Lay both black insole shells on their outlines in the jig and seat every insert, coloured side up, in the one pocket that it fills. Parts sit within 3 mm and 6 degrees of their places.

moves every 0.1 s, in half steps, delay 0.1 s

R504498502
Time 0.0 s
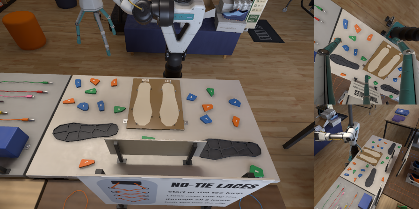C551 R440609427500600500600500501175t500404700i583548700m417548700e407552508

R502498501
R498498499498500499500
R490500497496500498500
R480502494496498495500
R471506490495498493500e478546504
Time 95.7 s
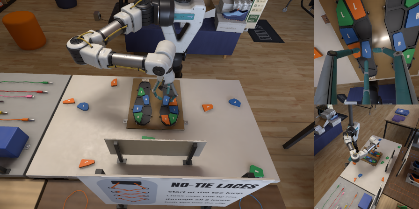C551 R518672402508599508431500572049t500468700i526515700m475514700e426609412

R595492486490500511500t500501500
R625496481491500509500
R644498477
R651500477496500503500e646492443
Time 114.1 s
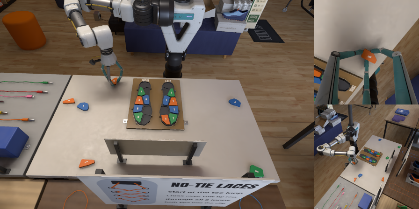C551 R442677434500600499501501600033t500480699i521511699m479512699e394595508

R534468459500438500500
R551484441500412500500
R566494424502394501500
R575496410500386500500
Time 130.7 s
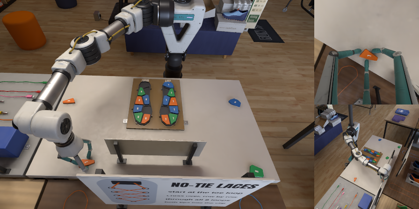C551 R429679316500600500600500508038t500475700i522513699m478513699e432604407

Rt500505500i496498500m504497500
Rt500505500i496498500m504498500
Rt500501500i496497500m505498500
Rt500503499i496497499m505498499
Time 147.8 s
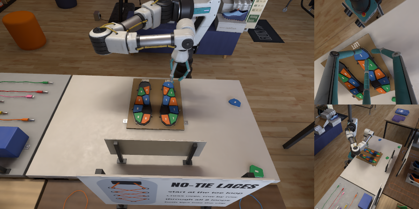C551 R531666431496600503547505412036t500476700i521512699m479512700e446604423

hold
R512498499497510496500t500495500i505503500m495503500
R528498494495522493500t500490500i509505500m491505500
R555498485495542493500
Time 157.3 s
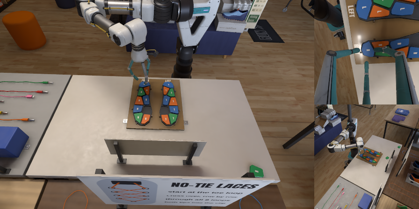C551 R486667431506600503442506419052t500468699i529517700m472516699e416595488

R503496504499500502500
hold
hold
B500501501
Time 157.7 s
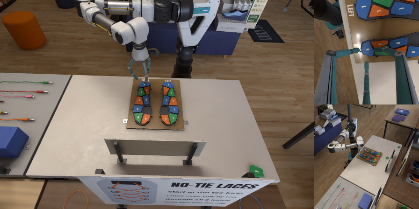C551 R486666431504600502441504419053t500468699i528517700m472516699e416595487

R501498503 B502501508
B504502522
B507502538
B510503551
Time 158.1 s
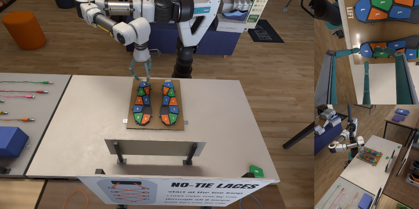C551 R489666428504600502444504417053t500468699i528517700m472516699e417595482

B512504561
B513504568
B513504571
B513505569
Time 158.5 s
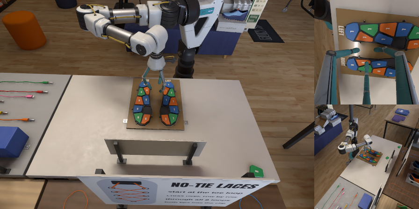C551 R508666413504600503459504409053t500468699i528517700m472516699e428595453

B512504563
B511503553
B508502541
B505502526
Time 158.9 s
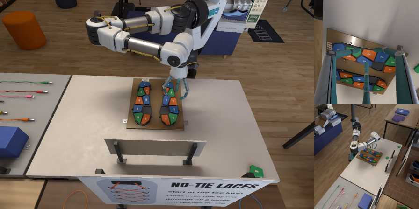C551 R532666400503600504477504403053t500468699i528517700m472516699e445595425

hold
hold
R501498503500502500500t500499500m499500500 B500500500
R508498493496512503500m499501500
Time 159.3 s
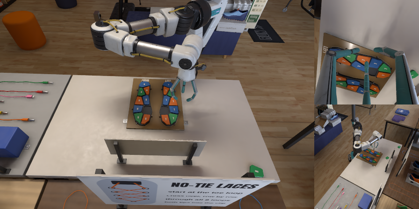C551 R538666398503600504482504402053t500468699i528517700m472516699e450595419

R521498481493526505500
R537496458493548505500
R555498436495568504500
R571498415499582502500
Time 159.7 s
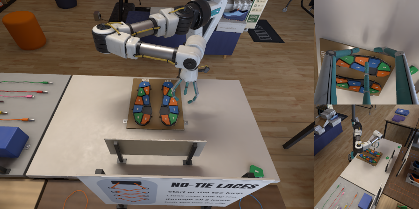C551 R540666394501600501468501405054t500467699i528517700m471517699e454596413

R580498402499588502500
R585496395498592499500
R586498394497592501500
R587498392497592501500e589518427
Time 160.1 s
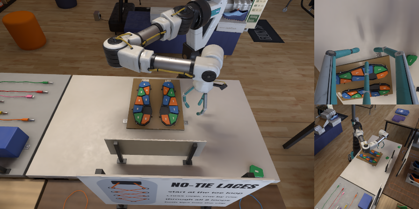C551 R554666377500600501424500435054t500467699i528517700m471517699e468601396

R587498392497592501500
R587496392496592500500
R586496394496590498500
R586496394496590498500
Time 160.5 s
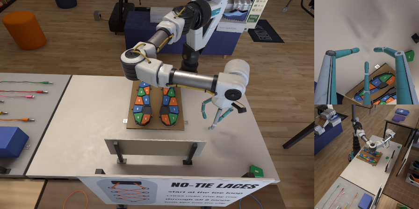C551 R569666357499600501401499487054t500467699i528517700m471517699e486604383

R586496394498592499500
R586496394497592501500
R587498392497592501500
R587502392496592500500
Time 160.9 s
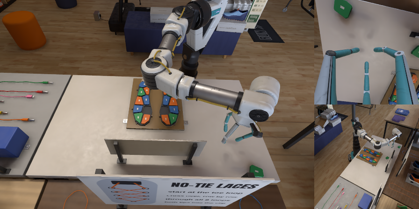C551 R585666337500600502409499542054t500467699i528517700m471517699e505606374

R584510393496592500500
R577522402496590500500
R569532414496584500500
R550536438496568500500
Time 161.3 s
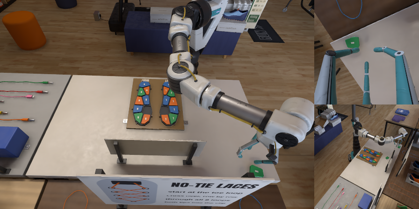C551 R600668318500600502447498585054t500467699i528517700m471517699e529606370

R533530458496548500500
R513516480496526500500
R504506493
hold
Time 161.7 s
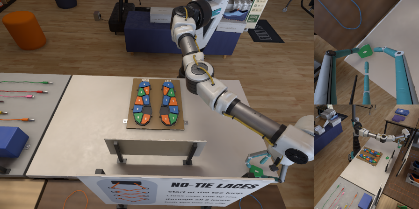C551 R607674309500600501478499598054t500467699i528517700m471517699e543606370

hold
R501496503
R501496503500500500500
hold
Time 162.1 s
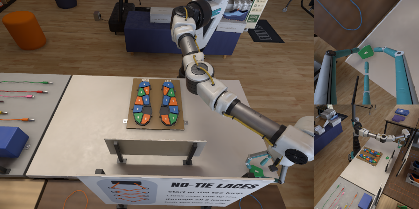C551 R607674308500600500479500598054t500467699i528517700m471517699e542607370

hold
R499502506500498500500
R497510505500496500500
R497518505
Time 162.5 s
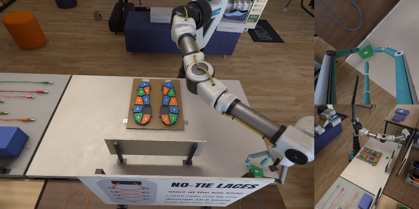C551 R607675308500600500478500598054t500467699i528517700m471517699e543607370

R498522504
R500518504
R501510503t500502500i497498499m502498500
R500504504t500504500i495497499m504497500
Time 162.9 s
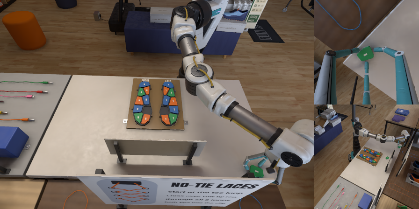C551 R607679308500600501477499597054t500467699i528516700m471517699e542609370

R500500504t500504500i495497500
Rt500504500i496498500m504498500
Rt500504500i496498500m504498500
Rt500499500i499500500m504498500
Rt500502499i496497499m504498499
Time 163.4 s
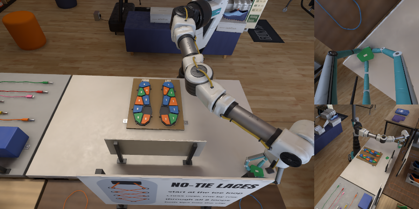C551 R607679308500600500477500597043t500472699i523514700m476514700e542609371

Rt500504499i495497498m505497498
R501494503t500505499
R501478503m504497499
R497460505i495497499
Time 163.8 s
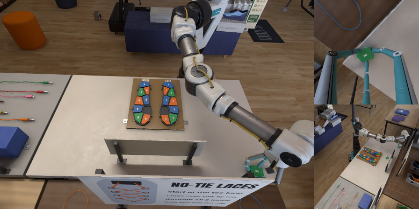C551 R607679308500600501477499597042t500472699i522513699m476514699e542609371

R487448511500492500500
R474446520500484500500m505497499
R450462537500470500500
R425480554500458500500
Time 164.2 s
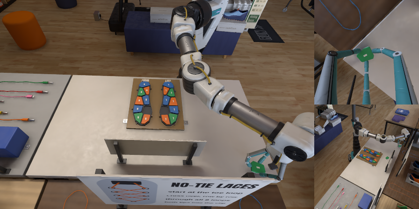C551 R604671310500600500471500596042t500472699i522513699m476514699e539606370

R398492571500450500500e361504512
R382496581500446500500
R375496586502444501500
R373498590502444501500
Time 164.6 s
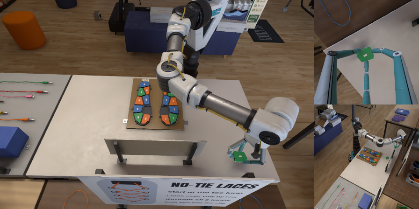C551 R586670322500600499444501583042t500472699i522513699m476514699e516606372

R374498588504444502500
R374498588504444500500
R374496588504444500500
R374496588502446501500
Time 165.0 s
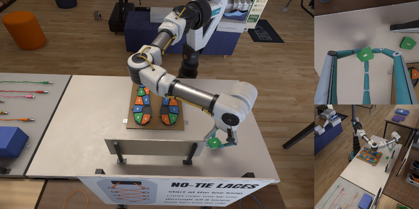C551 R563670337500600499419500558042t500472699i522513699m476514699e490605381

R374496588499446502500
R376498589497444505500
R376498589494444508500
R377498590492444512500e400462620
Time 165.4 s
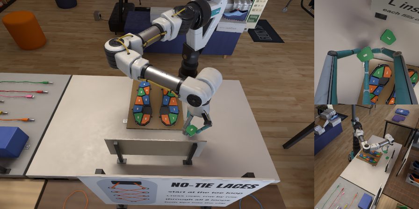C551 R540670353499600497404500527042t500472699i522513699m476514699e467601397

R377496590489446512500e406462634
R379496591488446514500e416460646
R376498592489446517500e425460659
R379498591491446518500e437460670
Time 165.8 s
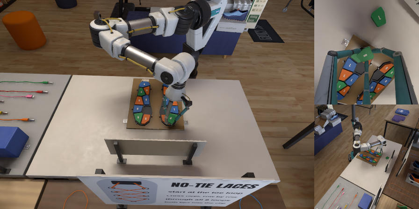C551 R518670368493599488400492494042t500472699i522513699m476514699e449594421

R388500582494446517500e452466669
R403502571497450514500
R426502552501460512500
R450502535503472508500
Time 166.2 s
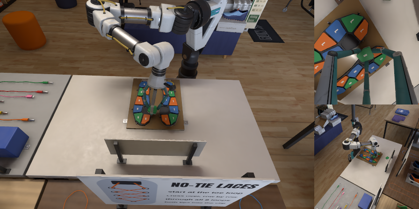C551 R498670381489597480409482463042t500472699i522513699m476514699e440587451

R475502519503484504500
hold
Ri496497500m504496499
hold
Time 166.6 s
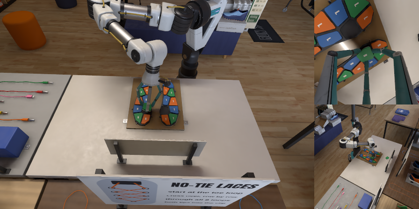C551 R493671385489597480413480454042t500472699i522513699m476514699e439585461

hold
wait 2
R503496499
hold
hold
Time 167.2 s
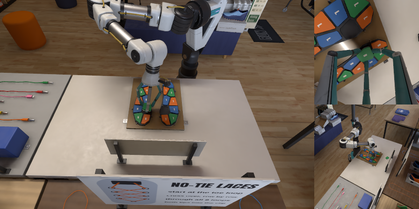C551 R493671384488597481413481454042t500472699i522513700m476513699e439585461

hold
R503502499500502500500
R502508496
R501512498
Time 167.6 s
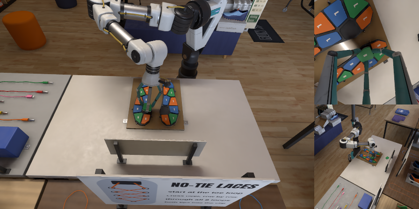C551 R493671384488597481413481455042t500472699i522513700m476513699e439585460

R502512501i496496498
R503508504
R504504505
R504502506
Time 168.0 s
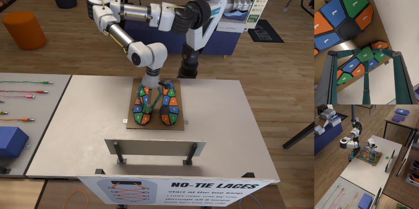C551 R493673384488597481413481455041t500472699i522512699m476513699e439585459

R504500506t500503500i497498499m504498499
Rt500501500i499499500m501499500
Rt500499500i501500500m499500500
Rt500498500i501500500m498500500
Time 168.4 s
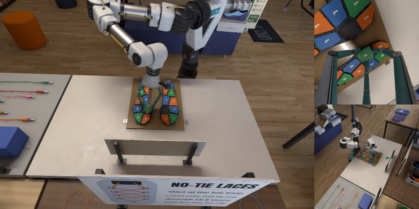C551 R493674384488597481413481455043t500472699i523513700m476514700e439585459

Rt500498500i501501500m498500500
Rt500497500i502501500m498501500
Rt500499500m498501500
Rm498501500
